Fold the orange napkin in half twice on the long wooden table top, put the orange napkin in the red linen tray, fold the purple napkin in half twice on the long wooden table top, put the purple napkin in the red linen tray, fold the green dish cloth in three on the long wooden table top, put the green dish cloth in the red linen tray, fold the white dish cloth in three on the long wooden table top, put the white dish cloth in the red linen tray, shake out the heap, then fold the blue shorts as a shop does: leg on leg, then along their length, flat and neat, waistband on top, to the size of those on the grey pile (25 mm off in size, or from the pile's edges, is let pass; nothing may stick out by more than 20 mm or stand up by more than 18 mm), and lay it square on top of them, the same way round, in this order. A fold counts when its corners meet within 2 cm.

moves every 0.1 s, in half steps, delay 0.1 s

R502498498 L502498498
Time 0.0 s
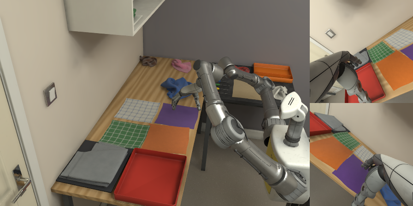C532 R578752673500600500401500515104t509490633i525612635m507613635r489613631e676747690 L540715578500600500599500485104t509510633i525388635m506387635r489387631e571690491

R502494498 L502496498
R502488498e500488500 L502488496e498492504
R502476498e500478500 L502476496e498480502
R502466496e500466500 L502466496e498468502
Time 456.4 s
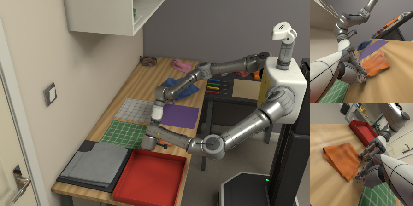C532 R499794639480598506485503401000t518549634i529552635m506548633r489551632e581729712 L503797612507590543486543411000t517456635i526443637m506444636r489448632e571744534

R490488506t503525488
R492490506t503525488
Rt499495501i496502500m500506502r500504500
R500496502
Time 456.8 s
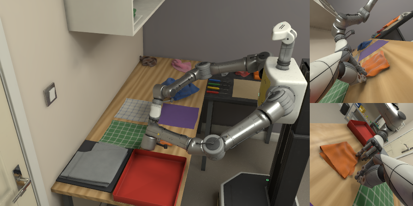C532 R497792640480598506485503401000t519550633i528554636m506549634r489552632e581728711 L503797612507590543486543411000t517456635i526443637m506444636r489448632e571744534

Rt500499500i496498499m500504501
Rt501506498i498494498m500502501
Rt500501500i499496499m500503502
R506498500498500500500t500499500i499496499
R510498496494500500500t500498500i499497499m500504501
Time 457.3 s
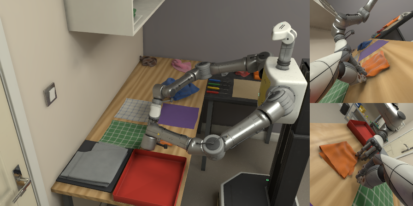C532 R497792640480598506485503401000t518549633i526557637m506551634r489555632e581729711 L503797612507590543487543411000t517456635i526443637m506444636r489448632e571744534

R514498492490500502500t500498500
R518498490488500504500t500500499
R520500490484500504500m500503502
R518500490480502504500t500499500
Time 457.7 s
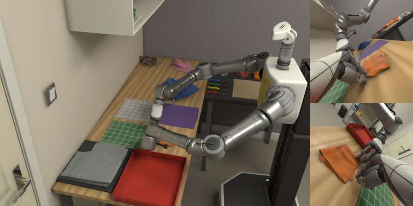C532 R500792637478598498485494401000t518548632i526557636m506552634r489555632e583732715 L503797612507590543486543411000t517456635i526443637m506444636r489448632e571744534

R516498492480502504500
R514500494480500504500
R510502498482500504500
R506504500486500504500
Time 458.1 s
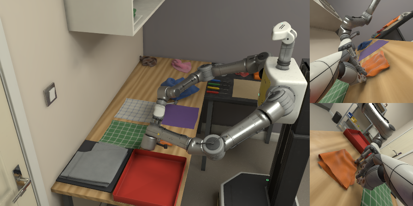C532 R502792635475596484484480403000t518547633i526557636m506553635r489555632e587738719 L503797612507590543487543411000t517456635i526443637m506444636r489448632e571744534

R502508502492500502500
R500514500
R500518500m500501500
R498516502
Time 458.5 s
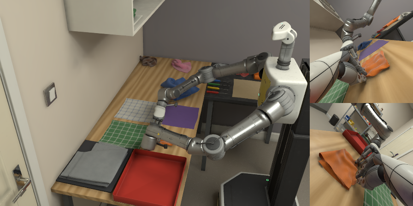C532 R502795635474595481485476404000t518547633i526557636m506553635r489555632e588741718 L503797612507590543487543411000t517456635i526443637m506444636r489448632e571744534

R496514502t500502499i499493498m500498500r500496500
R496512502t502512496i497487496m500495499
R498508500t505522490i495482492m500492497
R498504502t504520491i495485493m500494497
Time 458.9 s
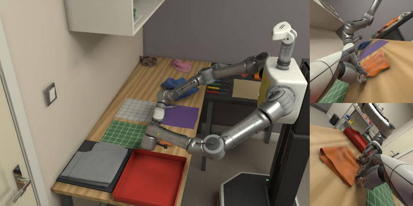C532 R501798635475595481485476404000t518548633i524555636m506550634r489551632e588742716 L503797612507590543486543411000t517456635i526443637m506444636r489448632e571744534

R500502502t503513495i498487495m500497498
Rt503516494i499484494m500497498
Rt502518493i492487494m500496498
Rt502522491i494484493m500495497
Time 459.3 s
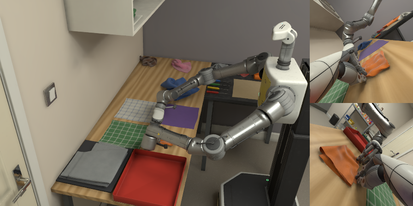C532 R500798636474595481485476404000t518549633i525556636m506550634r489551632e588742716 L503797612507590543486543411000t517456635i526443637m506444636r489448632e571744534

Rt503525489i495480491m500494497
Rt503524488i498477490
Rt503524488 Lt500498498i498502499m500499499r500495500
Rt502523488 Lt499507499i499493500m500491500r500488501
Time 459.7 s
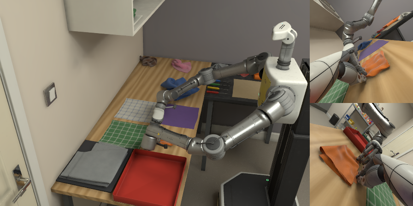C532 R500798636474595481485476404000t519550633i526556636m507550634r489551632e588742716 L503797612507590543486543411000t517456635i526443637m506444636r489447632e571744534

Rt502523489i494479491 Lt498512499i500485500m500486500r500484501
Rt502523489 Lt498513500i500484500m500487500r500490499
Rt502523489 Lt499508500i500493499r500491499
Rt502524489 Lt499506501m500498500
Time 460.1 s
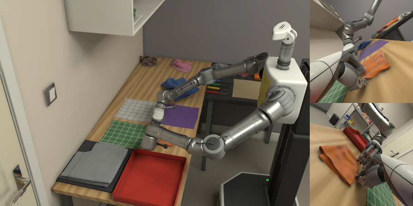C532 R500798636474595481485476404000t519550633i528554636m507550634r489551632e588742716 L503797612507590543486543411021t516466634i525428636m506430635r489432631e571744534

Rt502524488 Lt499505500
Rt502524488 Lt499506501r500499500
Rt502524488 L502500498t499506501
Rt502524488 Lt499506501
Rt502524488 L502498496t499506501
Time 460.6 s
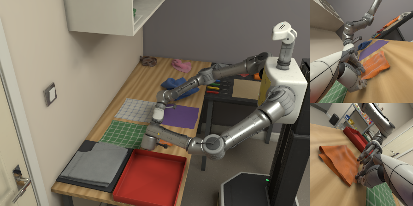C532 R500798636474595481485476404000t519550633i528554636m507550634r489551632e588742716 L503797612507590543486543411022t516467634i525429635m506429635r489429631e571744534

Rt502524488 L502496496t499507501
Rt502524488 L502492496
Rt502524488 L502490496t499505501
Rt502524488 L502486496
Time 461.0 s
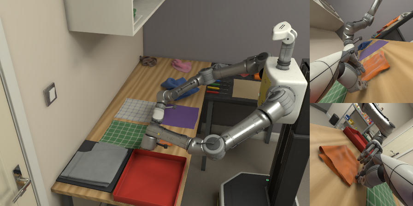C532 R500798636474595481485476404000t519550633i528554636m507550634r489551632e588742716 L503796611507590543487543411027t515473634i525429635m506429635r489429631e571743533

Rt502524488 L502482498t500498500
Rt502524488 L502478502t501496500
Rt502524488 L504478506t501496500
Rt502524488
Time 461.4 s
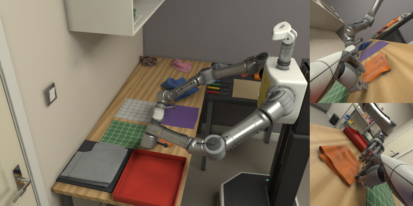C532 R500798636474595481485476404000t519550633i528554636m507550634r489551632e588742716 L503793610507590543487543411026t515471635i525429635m506429635r489429631e571742532

Rt502524488 L502494502
Rt502524488
Rt502524488
Rt502524488
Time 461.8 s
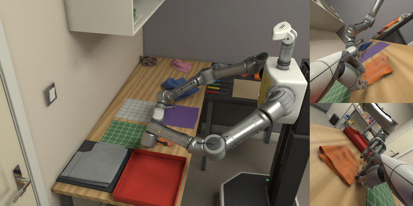C532 R500798636474595481485476404000t519550633i528554636m507550634r489551632e588742716 L503792611507590543486543411024t515470635i525429635m506429635r489429631e571742532

Rt502524488
Rt502524488
Rt502524488
Rt502524488
Rt502524488
Rt502524488
Rt502524488
Rt502524488
Rt502524488
Rt502524488
Rt502524488
Rt502524488
Rt502524488
Rt502524488
Rt502524488
Rt502524488
Rt502524488
Rt502524488
Rt502524488
Rt502524488
Rt502524488
Rt502524488
Rt502524488
Rt502524488
Rt502524488
Rt502524488
Rt502524488
Rt502524488
Rt502524488
Rt502524488
Rt502524488
Rt502524488
Rt502524488
Rt502524488
Rt502524488
Rt502524488
Rt502524488
Rt502524488
Rt502524488
Rt502524488 L502496502t500497500i500502500m500502500r500502500
Rt502524488 L502494506496500502500t501494500i500505500m500505500r500505500
Rt502524488 L502494510492500502500t501494500i500505500m500505500
Rt502524488 L502492516486500502500t501494500i500506500m500505500r500505500
Rt502524488 L504492520482500502500t501495500i500506500m500505500r500505500
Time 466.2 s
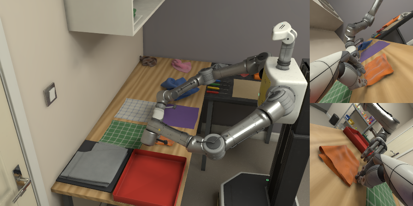C532 R500798636474595481485476404000t519550633i528554636m507550634r489551632e588742716 L503791612506592538486538409013t516463635i525435636m506435635r489434631e570740532

Rt502524488 L504492522478500504500t501495500i500506500m500505500r500505500
Rt502524488 L504496522478500504500t501495500i499506500m500505500r500505500
Rt502524488 L506500520482500506500t501495500i499506500m500505500r500505500e486478512
Rt502524488 L506504520486498506500t501495500i500505500m500505500r500505500
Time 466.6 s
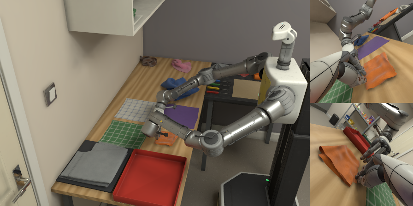C532 R500798636474595481485476404000t519550633i528554636m507550634r489551632e588742716 L503791616503597523485524404000t517457635i525442636m506441636r489440631e567736534

Rt502524488 L506508516488498506500t501493498i499505498m500503499r500504500
Rt502524488 L506510516488500504500t502483494i498511496m500505498r500503500
Rt502524488 L504510510490500504500t502485494i498509496
Rt502524488 L504508508494500504500t501491497i499506498m500503499
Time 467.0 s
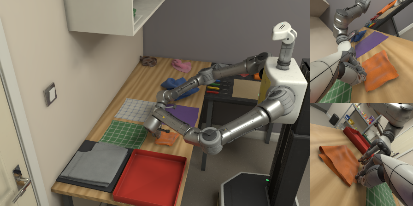C532 R500798636474595481485476404000t519550633i528554636m507550634r489551632e588742716 L504793619500599515485515402000t518453634i525444636m507445635r489445631e566734535

Rt502524488 L502504504t500497499i499503499m499500500
Rt502524488 L502502502t500498499m499500500
Rt502524488 Li499503499m500499500
Rt502524488i492482492 Lm501500500
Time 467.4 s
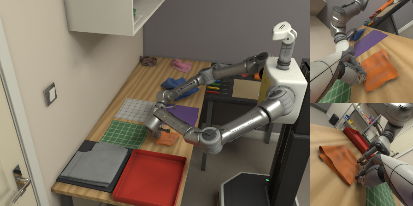C532 R500798636475595480484476404000t519550633i528554636m507549634r489551632e588742716 L504794619499599514485514402000t518455634i525444636m506445635r489445631e566735535

Rt502524488
Rt502524488 L502506502
Rt502524488 L502512502
Rt502524488 L504516502
Rt502524488 L504514504m499500500
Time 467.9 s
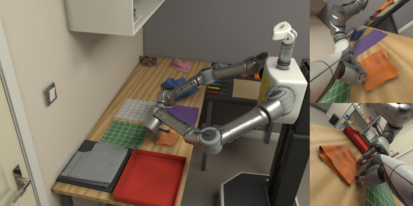C532 R500798636474595480485476404000t519550633i528554636m507549634r489551632e588742716 L504796619499599514485514402000t518455634i525444636m507445635r489446631e566736536

Rt502524488 L504510504
Rt502524488 L504506504t501496499i500504499r500502500
Rt502524488 L502504500t503487495i498509496m500503498
Rt502524488 L502502496t503476490i496515494m500506497
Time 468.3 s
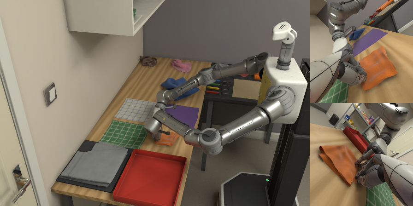C532 R500798636474595480485476404000t519550633i528554636m507549634r489551632e588742716 L504798619499599515485515402000t518454634i526444636m506445635r489448631e567737536

Rt502524488 L502500494t503472487i495517492m500507496
Rt502524488 L500498492t502477490i497515494m500505498
Rt502524488 L500498492t501483493i496513495m499504499
Rt502524488 L500498492t501484493m499504498
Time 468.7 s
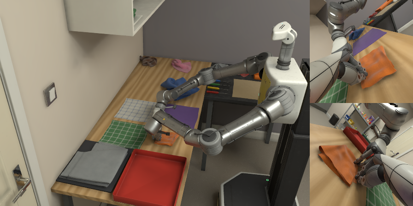C532 R500798636474595481485476404000t519550633i528554636m507549634r489551632e588742716 L503798617499599514485514402000t519449633i529446636m507446634r489448631e567737536

Rt502524488 L500498492t501483493
Rt502524488 L500498492t502482492i495515494
Rt502524488 L500498492t502482492m500504498
Rt502524488 L500498492t502481491i496516493
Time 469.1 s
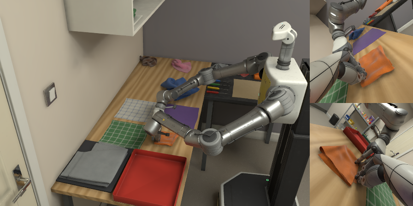C532 R500798636474595481485476404000t519550633i528554636m507549634r489551632e588742716 L503798616499599514485514402000t519450633i525443637m506447634r489448631e567737535

Rt502524488 L502498492t502481491i496517493m500505498
Rt502524488 L502498492t502480491
Rt502524488 Lt502480491i496517493
Rt502524488 Lt502479490i498519492m500505497
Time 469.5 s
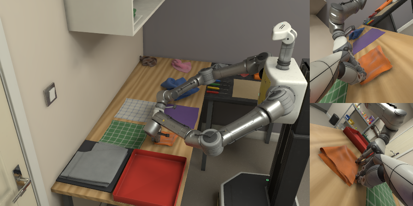C532 R500798636474595481485476404000t519550633i528554636m507549634r489551632e588742716 L503798614499599514485514402000t519450633i523442637m506447634r489448631e567737534

Rt502524488 L502498500t502478490
Rt502524488 Lt502479490
Rt502524488 Lt502478490m499506497
R504502502t502524488 Lt502477489i491515494m499507497
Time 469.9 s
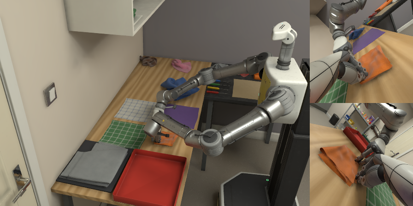C532 R500798636474595481485476404000t519550633i528553636m507549634r489551632e588742716 L503798614499599514485514402000t519447633i530447635m507447634r489448631e567737534

R504502504t502524488 Lt502477489
R506502508t502524488 Lt502479489i491516493
R506502510t502524488 Lt502479489i491518492
R506502512t502524488 Lt502478489
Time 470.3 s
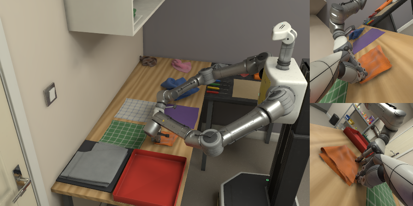C532 R501798637474595481485476404000t519550633i528554636m507549634r489551632e588742717 L503798614499599514485514402000t519446632i528443637m506450633r489448631e567737534

R506502512t502524488 Lt502478489i493521491
R506502512t502524488 Lt502478489
R506502510t502524488e498498502 Lt502478489m499505498
R506502510t502524488e498496502 Lt502478489
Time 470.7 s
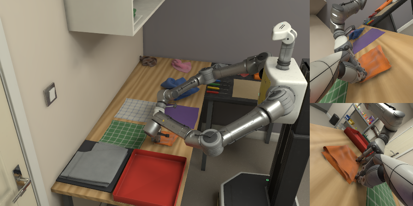C532 R501798638474595481485476404000t519550633i528554636m507549634r489551632e589742719 L503798614499599514485514402000t519447633i527442637m506450633r489448631e567737534

Rt502524488 Lt502477489m500504498
Rt502524488 Lt502477488
Rt502524488 Lt502477488
Rt502524488 Lt502477488
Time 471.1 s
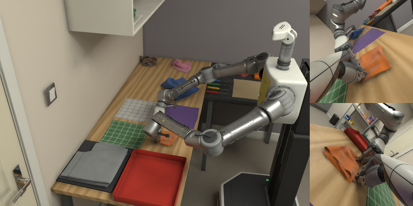C532 R501798639474595481485476404000t519550633i528554636m507549634r489551632e589741719 L503798614499599514485514402000t519446633i527442637m506452633r489448631e567737534

Rt502524488 Lt502478488
Rt502524488 Lt502478488
Rt502524488 Lt502478488
Rt502524488 Lt502478489
Rt502524488 Lt502478489
Rt502524488 Lt502478489
Rt502524488 Lt502477489
Rt502524488 Lt502477489
Rt502524488 Lt502477489
Rt502524488 Lt502477488
Rt502524488 Lt502477488
Rt502524488 Lt502477488
Rt502524488 Lt502478488
Rt502524488 Lt502478488
Rt502524488 Lt502478488
Rt502524488 Lt502478488
Rt502524488 Lt502477489
Rt502524488 Lt502477489
Rt502524488 Lt502477489
Rt502524488 Lt502477488
Rt502524488 Lt502477488
Rt502524488 Lt502477488
Rt502524488 Lt502478488
Rt502524488 Lt502478488
Rt502524488 Lt502478488
Rt502524488 Lt502478488
Rt502524488 Lt502477489
Rt502524488 Lt502477489
Rt502524488 Lt502477489
Rt502524488 Lt502477488
Rt502524488 Lt502477488
Rt502524488 Lt502477488
Rt502524488 Lt502478488
Rt502524488 Lt502478488
Rt502524488 Lt502478488
Rt502524488 Lt502478488
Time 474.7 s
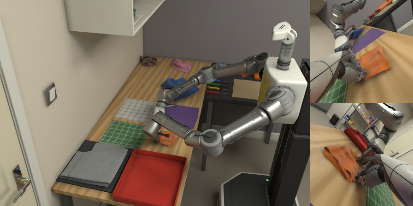C532 R501798639474595481485476404000t519550633i528554636m507549634r489551632e589741719 L503798614499599514485514402000t519446633i527442637m506452633r489448631e567737534

Rt502524488 Lt502477489
Rt502524488 Lt502477489
R502496502t502524488 L502496502t502477489
R500488502t502524488 L502494502t502477488
R500480502500502498500t502524488 L502490500t502477488
R502474502500508496500t502524488i492483492 L502486500t502477488
R504474500502514494500t502524488 L504484500t502478488
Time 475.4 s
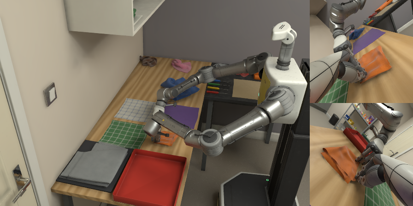C532 R501795640475595481482477404000t519550633i528554636m507549634r489551632e589740720 L503797614499599514485514402000t519446633i527442637m506452633r489448631e567736533

R504476500504522492500t502524488 L504484500t502478488
R506482500504518494500t502523488i493481491 L502488500t502478488
R504490500502508498500t499495502i498497499m499504501r500503500 Lt499508502i498503499m500493503r500496500
R502496500500502500500i498499499m499505501r500504500 Lt498509501i499502499
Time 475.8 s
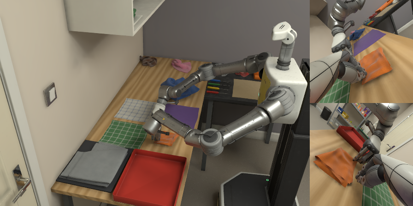C532 R501792640478597486470480407000t519550633i526557636m507550634r489551632e588737722 L503795614499599514485514402000t519447633i527442637m506452633r489448631e567735533

R502498500t499496501m499505501 L502498502
R504498500500500500500i499498499 Lt499505500i499503499m500495502
Rt500497500 Lt500502500i499504499m500496502
R504492502502508496500t499493501i500501500m500506502r500504500 L504494500t499506501i499500500m500492503r500497501
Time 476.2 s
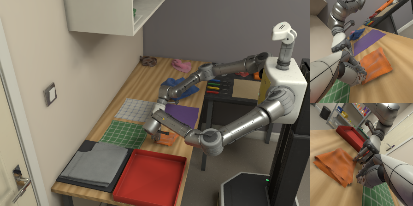C532 R501792640478597486470480407000t518549633i526558637m506553634r489555632e588737722 L503795614499599514485514402000t519450632i526442637m506450633r489445631e567735533

R506486504504520492500t497484501i501510500m500511501r500509500 L504490500t497516502i501489502m500485503r500489501
R510484504506526490500t496477501i501517501m500521502r500520501 L504486498500498498500t496524501i500482500m500481502r500482501
R512488504506526488500t497481499i500519500m500515499r500515500 L504486496t497520500i500483500m500482500r500486500
R510490502504526490500t498489500i498511499m500513500r500510499 L504486496t498511500i499489499r500490499
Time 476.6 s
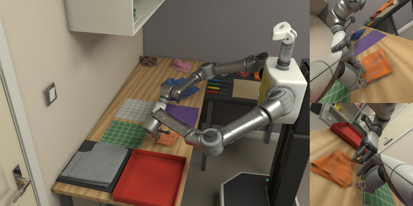C532 R503790641484598493454486412029t515528634i527573637m506571636r489572632e588736723 L503793613500599514486514402026t515471633i526427637m506431635r489429632e567734532

R508494500504528490500i498504499r500505499 L506488494i499497499
R508498500502528490500i499500499 L508488492498498498500t500500501i499501499r500498500
R508498500502528492500t500501500m501500500e500508492 L508490490
R510498500500526494500 L508490490i500501499
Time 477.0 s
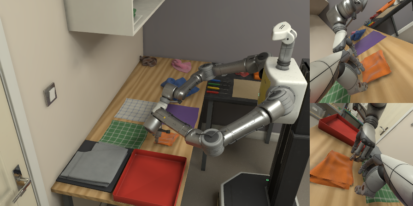C532 R504789641490599498436492424037t514524634i525577636m506577636r489577631e589738723 L504791612501599513487513402034t514475634i525424636m506425635r489424631e567733530

R510500498500526494500 L510490488t500499500i500501499m501500500
R510502500500528492500 L510490488500498498500e502492490
R512502498500528492500 L512490488e502492490
R510504500500526494500 L510490486e502494492
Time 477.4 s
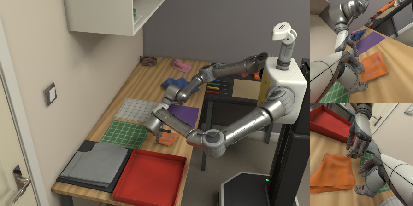C532 R506790640495600499421495438036t514524634i525577635m507576636r489577631e590741721 L506789609501599513488513402033t515474634i525425635m507425635r489425631e569731526

R510506500502524494500 L510492488
R508506500502518494500 L510494490
R506504500500514496500 L508496492
hold
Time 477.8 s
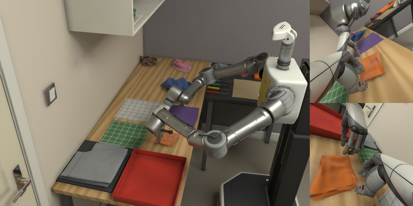C532 R508791640499600499413499450036t514524634i525577635m507576636r489577631e590744719 L507788606501599513488514402033t515474634i525425635m507425635r489425631e570731523

hold
hold
hold
R504500498500502500500 L502498500500498500500
R504504496500506500500
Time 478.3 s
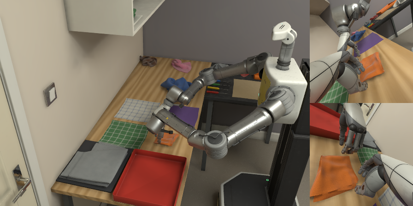C532 R508791640499600499412499452036t514524634i525577635m507576636r489577631e590744719 L507788606501599513488514402033t515474634i525425635m507425635r489425631e570731523

R504510496500510500500 L504498500500500500500
R502516494500512500500
R502520496500512502500
R504520498500512502500
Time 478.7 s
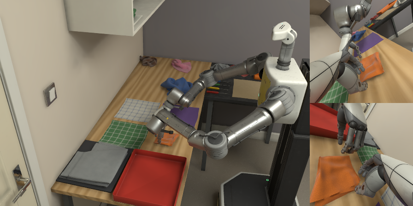C532 R508795639499600499409499459036t514524634i525577635m507576636r489577631e591748716 L507788606502599514488514402033t515474634i525425635m507425635r489425631e570731523

R504518498500508500500
R502516498
R502514502
R502510502
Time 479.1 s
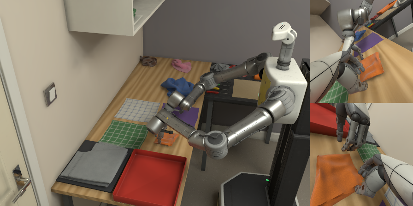C532 R508798638499600499407499462036t514524634i525577635m507576636r489577631e592750715 L507788606502599514488514402033t515474634i525425635m507425635r489425631e570731523

hold
hold
hold
Rt500501500i500499500m500498500r500499500 L500498502
Rt501504500i500495500m500495500r500495500
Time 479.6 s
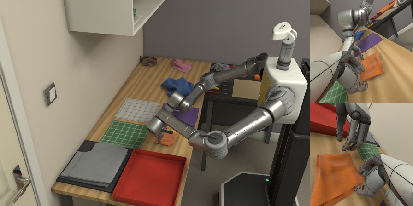C532 R508798638500600500407499462036t514524634i525577635m507576636r489577631e592750714 L507788606502599514488514402033t515474634i525425635m507425635r489425631e570731523

Rt501505500m500494500
Ri500495500m500494500r500495500
Rt501505500i500495500m500494500r500495500
Rt501505500i500495500m500494500r500495500
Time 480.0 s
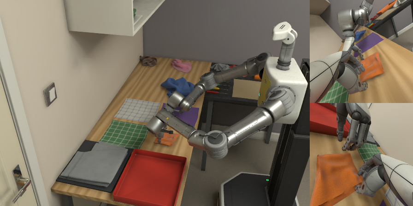C532 R508798638500600500407499462027t515527634i525571636m507568636r489570631e592750714 L507788606502599514488514402033t515474634i525425635m507425635r489425631e570731524

Rt501505500i500495500m500494500r500495500
Rt501505500i500494500m500494500r500495500
Rt501506500i500494500m500494500r500495500
Rt501506500i500494500m500494500r500495500
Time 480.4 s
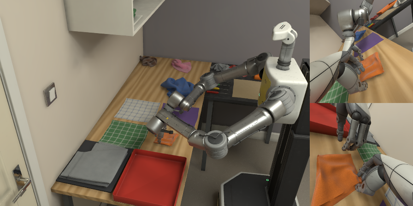C532 R508798639500600500407499462016t515530635i525564636m507561636r489564631e592750714 L507788606502599514488514402033t515474634i525425635m507425635r489425631e570731524

Rt501507500i500494500m500494500r500495500
Rt501507500i500494500m500493500r500495500
Rt501507499i500494499m500493499r500495500
Rt501508499i500493499r500495500
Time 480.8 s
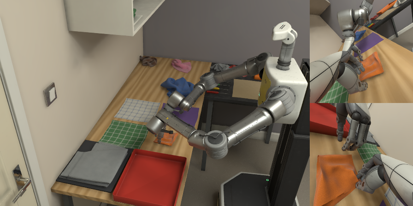C532 R508798638499600500407499462003t516536635i525556636m507554636r489558632e592750714 L507788606502599514488514402033t515474634i525425635m507425635r489425631e570731524

Rt501507500r500495500
R504506502t501506498i499498499m499497498r500495500
Rt502518494i497492497m499494497
Rt503528489i496486494m499491495
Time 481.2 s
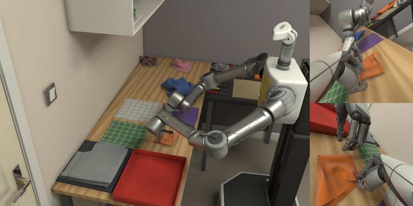C532 R508798639499600500407499462000t516538635i525552635m507552635r489552632e592750715 L507788606502599514488514402033t515474634i525425635m507425635r489425631e570731524

Rt504532487i496485493m499491495
Rt504530487
Rt503529488i494486494
Rt503528488
